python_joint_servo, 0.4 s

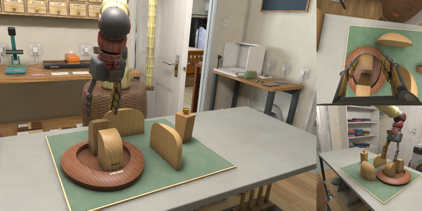R joints -1 29 17 73 -9 78 -25, 639 -35 169, -28 -15 -95, -49 87 1, 72. Torso joints 194. Base. Camera 1430 21 453, -94 15 -32, 14 99 6
arm.servo_j([-0.010, 0.500, 0.293, 1.268, -0.153, 1.370, -0.444])
arm.gripper.move(0.072)
torso.move(0.194)
base.move(0.000, 0.000, 0.000)

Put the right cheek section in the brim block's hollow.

arm.servo_j([-0.125, 0.252, 0.382, 1.543, -0.279, 1.168, -0.810])
